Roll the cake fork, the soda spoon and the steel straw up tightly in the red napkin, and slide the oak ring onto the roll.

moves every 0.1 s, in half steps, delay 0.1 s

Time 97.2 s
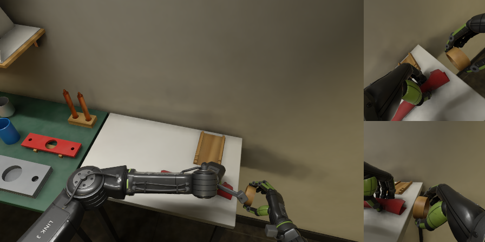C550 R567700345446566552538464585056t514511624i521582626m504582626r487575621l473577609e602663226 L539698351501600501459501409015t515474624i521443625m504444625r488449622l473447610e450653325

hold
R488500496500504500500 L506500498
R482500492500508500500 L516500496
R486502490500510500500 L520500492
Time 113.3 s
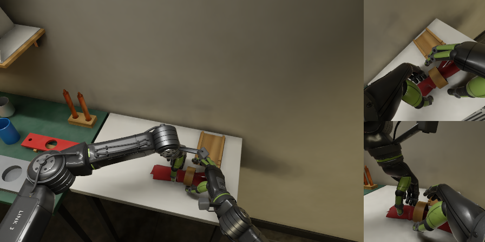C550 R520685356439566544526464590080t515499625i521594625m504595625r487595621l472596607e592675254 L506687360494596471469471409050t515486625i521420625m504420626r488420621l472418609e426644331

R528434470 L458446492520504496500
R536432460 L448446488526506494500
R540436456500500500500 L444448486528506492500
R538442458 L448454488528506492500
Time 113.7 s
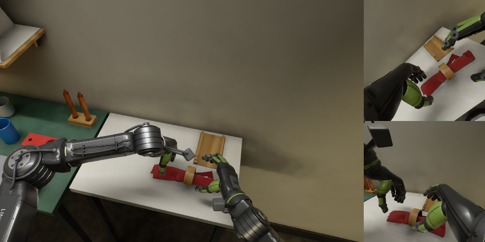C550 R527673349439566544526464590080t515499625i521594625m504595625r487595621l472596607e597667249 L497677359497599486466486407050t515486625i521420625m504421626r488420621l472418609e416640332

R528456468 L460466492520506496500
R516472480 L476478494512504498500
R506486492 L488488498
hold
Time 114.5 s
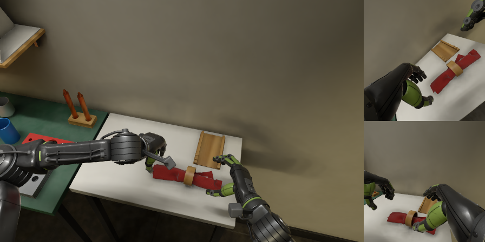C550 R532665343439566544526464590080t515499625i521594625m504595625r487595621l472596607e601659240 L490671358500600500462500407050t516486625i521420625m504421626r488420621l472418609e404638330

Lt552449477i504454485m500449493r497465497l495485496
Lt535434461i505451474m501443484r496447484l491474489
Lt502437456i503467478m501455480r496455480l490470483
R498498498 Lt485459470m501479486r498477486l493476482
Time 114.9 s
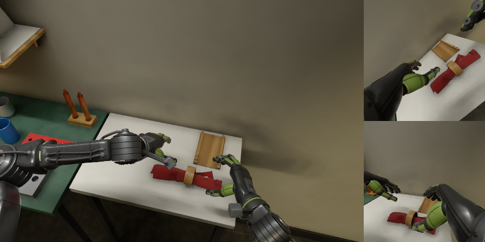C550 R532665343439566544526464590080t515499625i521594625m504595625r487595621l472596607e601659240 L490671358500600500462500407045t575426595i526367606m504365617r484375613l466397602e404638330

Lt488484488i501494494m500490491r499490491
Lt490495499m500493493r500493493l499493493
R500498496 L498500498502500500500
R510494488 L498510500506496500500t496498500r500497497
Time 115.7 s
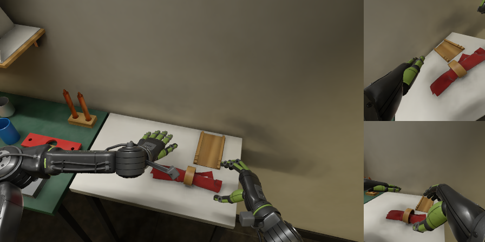C550 R539663337439566544526464590080t515499625i521594625m504595625r487595621l472596607e602656232 L491678359499599511469511405030t556396575i527356597m505347602r483355597l460377585e405640331

R550482448 L506558504528484502500
R540484460 L506560506528482500500
R526490472 L504562506530482500500
R512494486 L504562506530482502500
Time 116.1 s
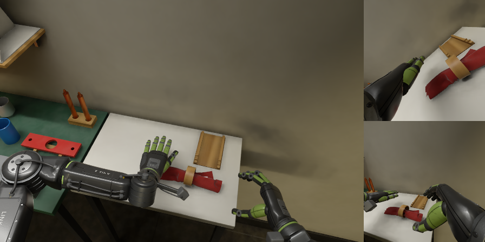C550 R549660327439566544526464589080t515499625i521594625m504595625r487595621l472596607e602650216 L493691361496595532482531407030t556396575i527356597m505347602r483355597l460377585e412646332

R502496494 L506558504528484502500e552540498
R498498498 L506552502522488500500e544534496
L502548500514492500500e530530496
L498546500506496500500
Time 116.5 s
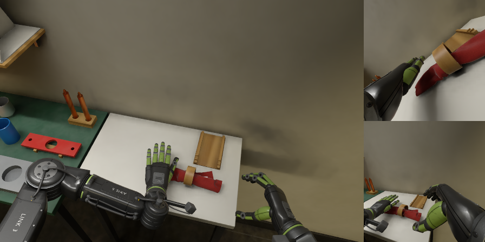C550 R550660326439566544526464590080t515499625i521594625m504595625r487595621l472596607e602647213 L494703363491587549491548413030t556396575i527356597m505347602r483355597l460377585e421654332

L498538500
L498528498
L498520498
hold
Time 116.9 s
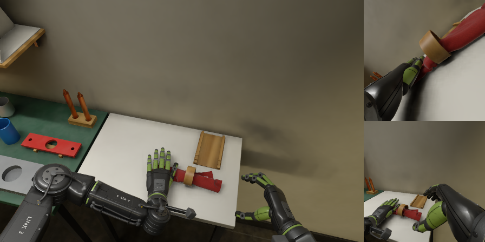C550 R550660326439566544526464590080t515499625i521594625m504595625r487595621l472596607e602648213 L494711363491586550493549413030t555396575i527356597m505347602r483355597l460377585e423660331

L496504498500500502500
hold
hold
L498504500
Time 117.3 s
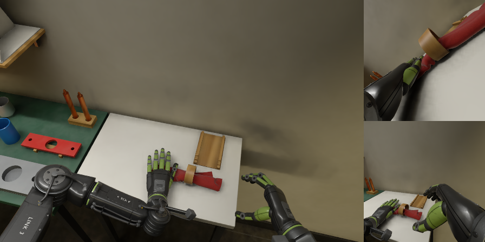C550 R550660326439566544526464590080t515499625i521594625m504595625r487595621l472596607e602648213 L494711363491586550493550414029t555396574i527356597m505347602r483355597l460377585e423661331

L498506500
hold
Lt501501501
hold
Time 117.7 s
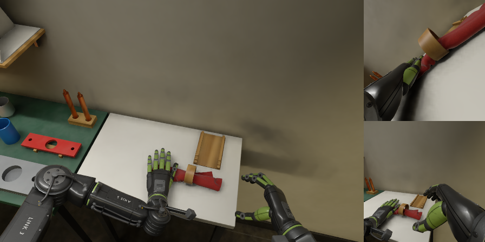C550 R550660326439566544526464590080t515499625i521594625m504595625r487595621l472596607e602648213 L494711363491586551493550414029t555395574i527356597m505347602r483355597l460377585e424661331

Lt502501501
L496504498t502502502
Lt502502502
hold
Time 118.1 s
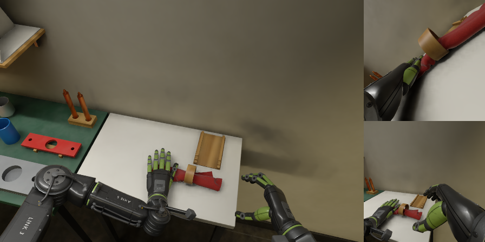C550 R550660326439566544526464590080t515499625i521594625m504595625r487595621l472596607e602648213 L494712363491586551493550414029t555395573i527356597m505347602r483355597l460377585e424661331

Lt502502502
hold
L498504504
L500502510t502502502
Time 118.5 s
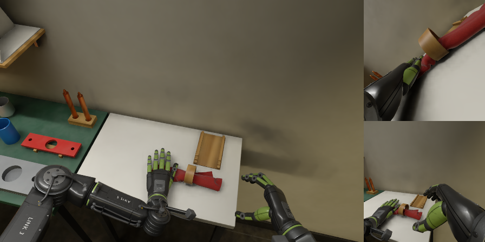C550 R550660326439566544526464590080t515499625i521594625m504595625r487595621l472596607e602648213 L494711363491586551493550414029t555396574i527356597m505347602r483355597l460377585e423661331

L500502518
L502502526
L502502530t502502502e508494500
L504502530e510494500
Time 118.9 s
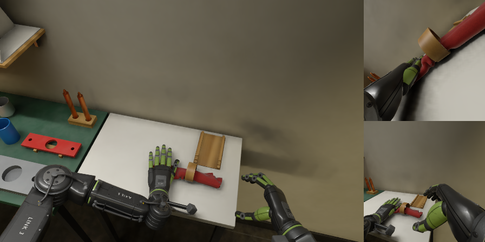C550 R550660326439566544526464590080t515499625i521594625m504595625r487595621l472596607e602648213 L496711369491586550493550414030t556397575i527356597m505347602r483355597l460377585e424661331

L504502530e508496500
L504502528e506498500
L502502528e508498500
L502502528t501500500
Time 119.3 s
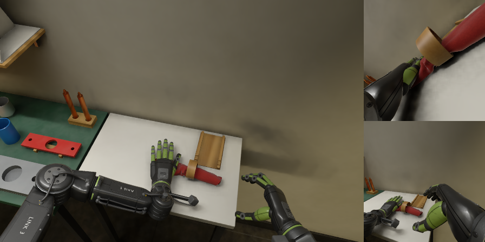C550 R550660326439566544526464590080t515499625i521594625m504595625r487595621l472596607e602648213 L497711375491586550492550413031t556397576i527356597m505347602r483355597l460377585e425660331

L502502522
L500502516t500499499
hold
L498502502t499499499
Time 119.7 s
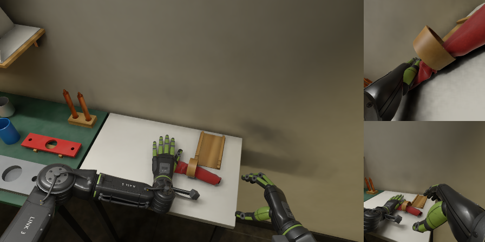C550 R550660326439566544526464590080t515499625i521594625m504595625r487595621l472596607e602648213 L498711379491586550492549413030t557397575i527356597m505347602r483355597l460377585e426660331

hold
hold
hold
hold
Lt501500500
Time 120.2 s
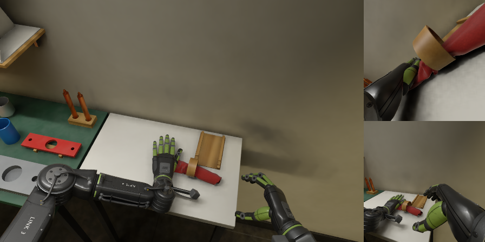C550 R550660326439566544526464590080t515499625i521594625m504595625r487595621l472596607e602648213 L498711379491586550492550414030t556396574i527356597m505347602r483355597l460377585e426660331

hold
L496502502t501501500
L498500506t499500500
L498496508
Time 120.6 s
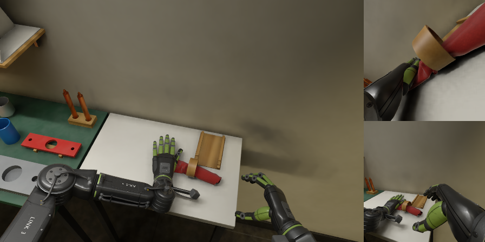C550 R550660326439566544526464590080t515499625i521594625m504595625r487595621l472596607e602648213 L498711379491586550492550414030t558397574i527356597m505347602r483355597l460377585e426660331

L498492506
L498488504t497499501
L498482500t500500501
L498468498t501500500
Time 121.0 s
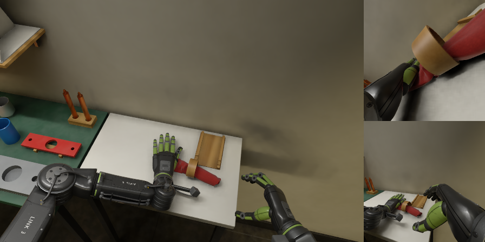C550 R550660326439566544526464590080t515499625i521594625m504595625r487595621l472596607e602648213 L498711381490586550492549413030t555396574i527356597m505347602r483355597l460377585e426659331

L496456498
L490446496498502498500t501500499e484468504
Re500500500 L478440490492504498500t501500500e468458506
L456442478486506496500t499500500e438460504
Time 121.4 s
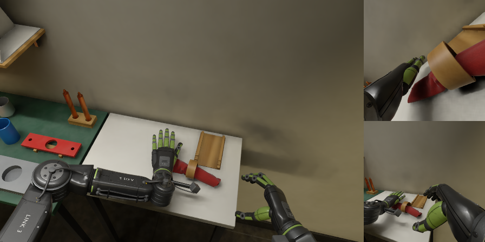C550 R550659326439566544526464590080t515499625i521594625m504595625r487595621l472596607e602647213 L497700380491587549491548413030t557396574i527356597m505347602r483355597l460377585e421652332

L436452464478510494500e414466501
Re500504498 L428448462476512494500t499500500e402462493
L424452460474512494500t501500500e402470485
Re500498500 L424448460472512494500t498499500e398468475
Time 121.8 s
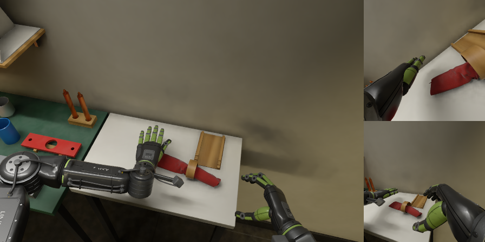C550 R550660326439566544526464590080t515499625i521594625m504595625r487595621l472596607e602648213 L485691374497593537487537408030t556397574i527356597m505347602r483355597l460377585e406646331

L428456462474512494500t499499500e410474471
L444468468480508496500e428484472
L464472480486506496500
L482488490t501501500
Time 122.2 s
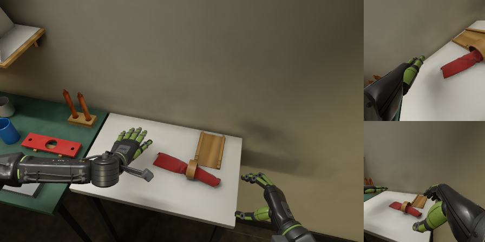C550 R550660326439566544526464590080t515499625i521594625m504595625r487595621l472596607e602648213 L471682365503598521480521404029t556396574i527356597m505346602r483355597l460377585e387641326

Lt501500500
Lt500500501
Lt499500500
hold
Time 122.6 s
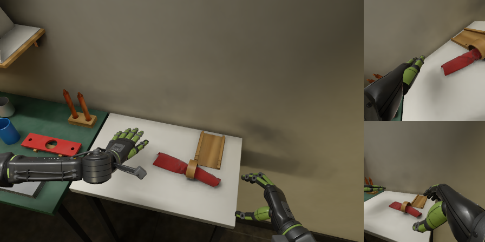C550 R550660326439566544526464590080t515499625i521594625m504595625r487595621l472596607e602649213 L469681364504598517479518404030t557396574i527356597m505346602r483355597l460377585e384640324

Lt497499500
Lt499499500
Lt498499500
hold
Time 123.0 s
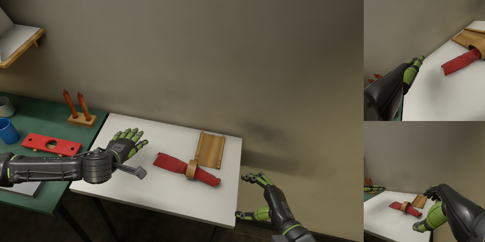C550 R550660326439566544526464590080t515499625i521594625m504595625r487595621l472596607e602649213 L469681364504598517479518404029t555396574i527356597m505346602r483355597l460377585e384640324

Lt501500500
hold
hold
hold
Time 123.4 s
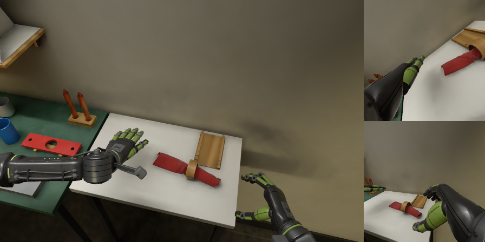C550 R550660326439566544526464590080t515499625i521594625m504595625r487595621l472596607e602649213 L469681364504598517479518404030t556396574i527356597m505346602r483355597l460377585e384640324

Lt499500500
hold
Lt500500501
Lt499499500
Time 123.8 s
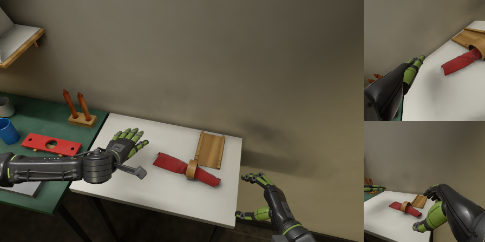C550 R550660326439566544526464590080t515499625i521594625m504595625r487595621l472596607e602649213 L469681364504598517479518404030t557397574i527356597m505346602r483355597l460377585e384640324

hold
Lt501500500
hold
hold
Lt499500500
Lt498499500
hold
Lt499500500
hold
hold
hold
hold
Lt500499500
done
